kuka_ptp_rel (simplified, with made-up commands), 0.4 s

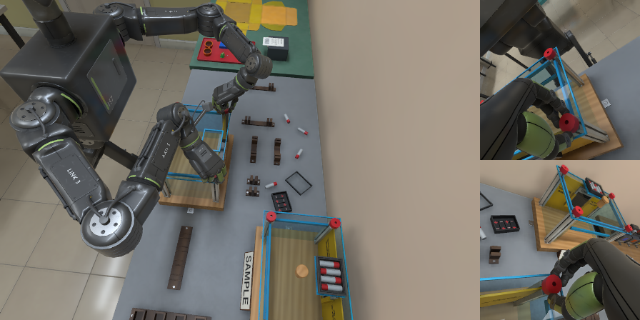R joints 85 46 -89 130 52 -107 114, 419 -190 212, 0 1 -100, 83 -56 0, 16, tips 13 28 123, 24 63 126, 6 56 124, -10 42 56, -22 42 51. L joints 86 22 -88 78 120 -106 -114, 419 86 213, 0 -2 -100, 99 10 0, 15, tips 15 -30 124, 24 -65 127, 6 -55 125, -10 -43 56, -22 -42 50. Torso joints 449. Base. Camera 519 -572 892, -3 55 -83, 100 10 3

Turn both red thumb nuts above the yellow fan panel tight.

R: PTP_REL {A1 2.36, A2 -1.00, A3 -2.83, A4 0.19, A5 1.07, A6 1.12, A7 0.89}
R: GRIP(15.6)
R: SET_thumb({thumb_x -6.2, thumb_y -19.1, thumb_z 5.9})
R: SET_index({index_x 1.8, index_y 13.0, index_z 4.7})
R: SET_middle({middle_x 0.5, middle_y 5.4, middle_z 3.0})
L: PTP_REL {A1 1.24, A2 1.00, A3 -2.43, A4 0.62, A5 1.36, A6 1.42, A7 0.18}
L: GRIP(14.8)
L: SET_thumb({thumb_x -2.8, thumb_y 18.6, thumb_z 5.2})
L: SET_index({index_x 2.9, index_y -18.1, index_z 5.5})
L: SET_middle({middle_x 0.3, middle_y -8.1, middle_z 3.7})
SET_torso({t1 1.1})
